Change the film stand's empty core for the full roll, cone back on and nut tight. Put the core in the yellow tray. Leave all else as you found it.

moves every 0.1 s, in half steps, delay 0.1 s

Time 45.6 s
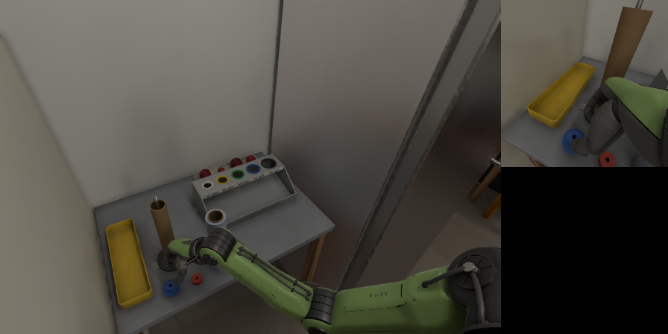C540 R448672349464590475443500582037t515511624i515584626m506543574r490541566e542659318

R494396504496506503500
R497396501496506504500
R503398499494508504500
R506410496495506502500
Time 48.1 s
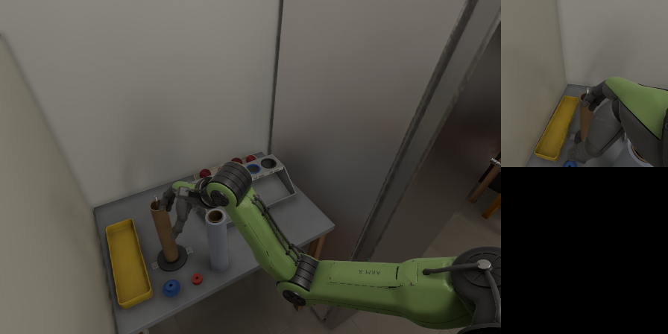C540 R457625357451585479462501592070t515505624i524589626m506591625r490541566e531644330

R521512573499526506500t500505500m500497500
R497552568500518504500t500501500i500498500m500498500
R478576556499510502500t500504500m500498500
R468580549500506500500t500499500m500499500
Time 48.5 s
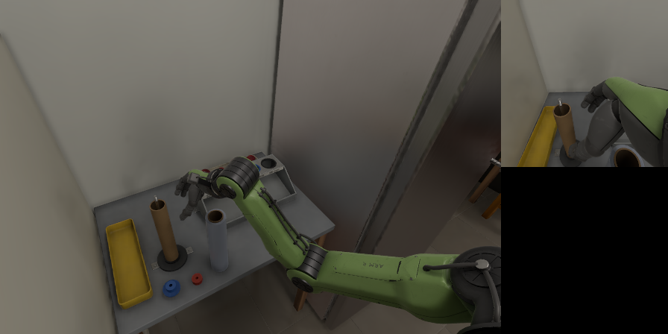C540 R457633371446583486476500597065t515508624i524587626m506587625r490541566e538647336

R466570537t500504500i500496500m500495500
R464554522500498500500i500496500
R461536507502494501500i500496500
R455522495502490501500t500504500i500499500
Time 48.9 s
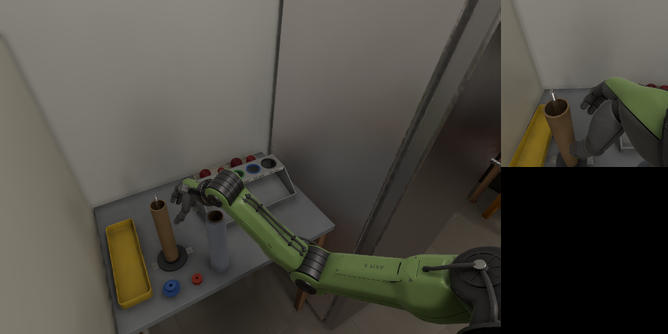C540 R450645377446583486475501597058t515511624i524584626m506583625r490541566e539648336

R458512490500490500500t500499500
R464508491500492500500t500499500i500499500
R477504493t500499500
R491502495
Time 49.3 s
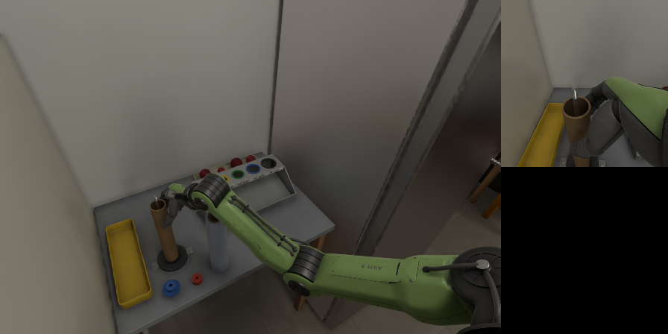C540 R441648375447583482469500595056t515511624i524583626m506583625r490541566e534645333

hold
hold
Rt500504500i500496500m500496500
Rt500505500i500495500m500495500
Rt500505500i500495500m500495500
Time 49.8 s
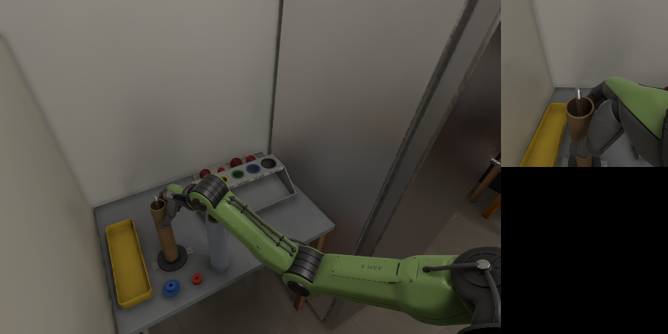C540 R441648375447583482469500595050t515514624i524579626m506580625r490541566e534645333

Rt500504500i500495500m500495500
Rt500504500i500494500m500495500
Rt500504500i500494500m500495500
Rt500504500i500494500m500495500
